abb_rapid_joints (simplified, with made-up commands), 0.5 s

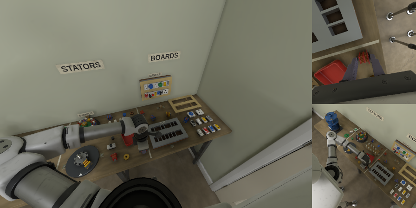R joints -59 98 105 140 96 74 12, 540 -48 38, 0 0 -100, -100 6 0, 34. Torso joints 623. Base. Camera 249 -26 640, 69 -23 -68, -32 -95 0
MoveAbsJ [-58.5,98.2,105.4,140.3,96.4,74.0,12.0], v10, fine, tool0;
g_MoveTo 34.2;
Set_torso [622.6];
Set_base [0.0,0.0,0.0];

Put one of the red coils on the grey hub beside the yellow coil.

MoveAbsJ [-58.6,98.3,105.3,140.4,96.3,74.0,12.0], v10, fine, tool0;
g_MoveTo 0.2;
